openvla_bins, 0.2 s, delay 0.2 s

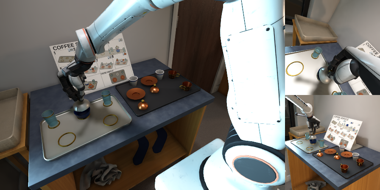R -289 8 678, 3 78 62, -90 -25 36, 2, tips 22 54 176, 33 77 177, 9 79 178, -15 61 79, -31 60 72. Base. Camera 1348, -2 -78 -62

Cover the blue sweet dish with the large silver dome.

128 128 128 128 128 128 0 128 128 128 128 128 128 128 128 128 128 128 128 128 128 128 128 128 128
